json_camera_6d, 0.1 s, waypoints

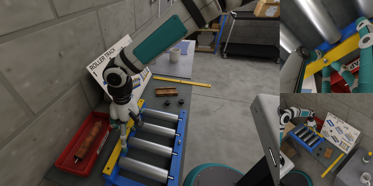R -50 136 561, 5 77 63, -94 -18 29, 21, tips 0 -21 147, 89 -29 145, 11 14 146, -11 14 146, -98 -32 142. Base. Camera 527, -5 -77 -63
{"arm": {"position": [-0.050, 0.136, 0.561], "rotation": [-0.335, 0.607, -0.720, -0.941, -0.175, 0.290], "gripper": 0.021, "thumb": [0.000, -0.021, 0.147], "index": [0.089, -0.029, 0.145], "middle": [0.011, 0.014, 0.146], "ring": [-0.011, 0.014, 0.146], "little": [-0.098, -0.032, 0.142]}, "base": [0.000, 0.000, 0.000]}

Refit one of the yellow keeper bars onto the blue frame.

{"arm": {"position": [-0.049, 0.141, 0.565], "rotation": [-0.324, 0.608, -0.725, -0.945, -0.169, 0.280], "gripper": 0.007, "thumb": [0.000, 0.000, 0.134], "index": [0.089, -0.028, 0.146], "middle": [0.014, -0.001, 0.140], "ring": [-0.013, -0.002, 0.140], "little": [-0.100, -0.032, 0.140]}, "base": [0.000, 0.000, 0.000]}
